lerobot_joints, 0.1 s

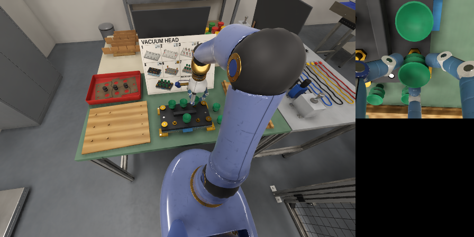R joints 7 12 6 114 -1 54 30, 450 -16 98, 1 0 -100, 86 -51 1, 35, tips 0 -25 147, 22 12 146, -23 13 146. Torso joints 444. Base. Head -9 57. Camera 9 141 635, 53 -8 -84, -15 -99 0
{"j1.pos": 7.4, "j2.pos": 11.6, "j3.pos": 5.7, "j4.pos": 113.9, "j5.pos": -1.4, "j6.pos": 54.1, "j7.pos": 29.9, "grip.pos": 25, "thumb_x.pos": 0.0, "thumb_y.pos": -25.5, "thumb_z.pos": 146.5, "index_x.pos": 21.6, "index_y.pos": 12.0, "index_z.pos": 146.5, "middle_x.pos": -23.0, "middle_y.pos": 13.2, "middle_z.pos": 146.2, "t1.pos": 444.4, "forward.pos": 0.0, "left.pos": 0.0, "turn_left.pos": 0.0, "pan.pos": -8.6, "tilt.pos": 57.4}

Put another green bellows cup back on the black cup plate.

{"j1.pos": 7.4, "j2.pos": 12.0, "j3.pos": 5.7, "j4.pos": 114.3, "j5.pos": -1.4, "j6.pos": 53.3, "j7.pos": 30.0, "grip.pos": 14, "thumb_x.pos": 0.0, "thumb_y.pos": -23.4, "thumb_z.pos": 146.2, "index_x.pos": 17.1, "index_y.pos": 9.7, "index_z.pos": 145.3, "middle_x.pos": -18.6, "middle_y.pos": 10.8, "middle_z.pos": 144.8, "t1.pos": 444.4, "forward.pos": 0.0, "left.pos": -0.1, "turn_left.pos": 0.0, "pan.pos": -8.5, "tilt.pos": 57.2}
